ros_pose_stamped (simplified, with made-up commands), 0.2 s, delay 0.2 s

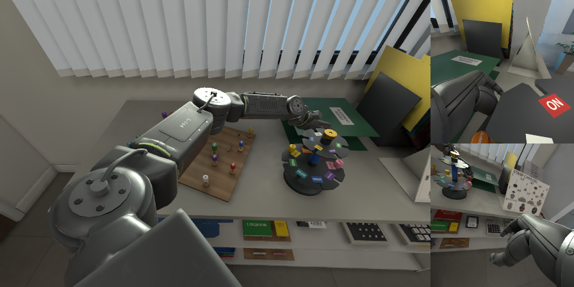R 423 -300 203, -7 26 -96, 97 25 0, 26, tips 13 13 104, 13 66 106, 5 37 62, -8 34 56, -18 33 50. L 693 132 108, -9 -70 -71, -99 12 1, 8, tips 12 -25 105, 13 -54 106, 5 -37 56, -8 -35 50, -18 -34 45. Base. Head 49 45. Camera 107 61 554, 46 54 -70, 76 -65 0
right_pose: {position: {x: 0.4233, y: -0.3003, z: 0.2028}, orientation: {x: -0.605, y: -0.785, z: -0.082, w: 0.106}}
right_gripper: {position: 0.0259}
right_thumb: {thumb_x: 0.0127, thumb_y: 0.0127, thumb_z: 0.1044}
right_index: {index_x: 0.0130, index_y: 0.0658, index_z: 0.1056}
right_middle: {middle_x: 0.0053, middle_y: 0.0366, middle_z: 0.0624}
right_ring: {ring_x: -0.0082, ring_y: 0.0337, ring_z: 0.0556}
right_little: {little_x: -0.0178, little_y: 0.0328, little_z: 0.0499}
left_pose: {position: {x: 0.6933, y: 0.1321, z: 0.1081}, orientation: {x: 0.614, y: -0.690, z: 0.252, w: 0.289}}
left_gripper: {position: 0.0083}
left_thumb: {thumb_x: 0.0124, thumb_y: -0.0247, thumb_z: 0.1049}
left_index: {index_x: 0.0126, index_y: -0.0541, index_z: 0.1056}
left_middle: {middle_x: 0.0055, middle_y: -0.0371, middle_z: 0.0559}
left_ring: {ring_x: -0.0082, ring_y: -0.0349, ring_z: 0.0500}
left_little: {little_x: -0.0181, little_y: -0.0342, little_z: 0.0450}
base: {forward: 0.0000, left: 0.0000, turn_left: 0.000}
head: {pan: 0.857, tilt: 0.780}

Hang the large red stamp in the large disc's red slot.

right_pose: {position: {x: 0.4231, y: -0.3001, z: 0.2030}, orientation: {x: -0.605, y: -0.785, z: -0.081, w: 0.106}}
right_gripper: {position: 0.0254}
right_middle: {middle_x: 0.0053, middle_y: 0.0366, middle_z: 0.0619}
right_ring: {ring_x: -0.0082, ring_y: 0.0336, ring_z: 0.0555}
right_little: {little_x: -0.0175, little_y: 0.0329, little_z: 0.0497}
left_pose: {position: {x: 0.6735, y: 0.1320, z: 0.1044}, orientation: {x: 0.613, y: -0.690, z: 0.252, w: 0.292}}
left_gripper: {position: 0.0000}
left_thumb: {thumb_x: 0.0142, thumb_y: -0.0327, thumb_z: 0.1029}
left_index: {index_x: 0.0137, index_y: -0.0461, index_z: 0.1035}
left_middle: {middle_x: 0.0054, middle_y: -0.0371, middle_z: 0.0558}
left_ring: {ring_x: -0.0083, ring_y: -0.0350, ring_z: 0.0499}
left_little: {little_x: -0.0179, little_y: -0.0342, little_z: 0.0448}
base: {forward: -0.0001, left: 0.0000, turn_left: 0.000}
head: {pan: 0.855, tilt: 0.780}
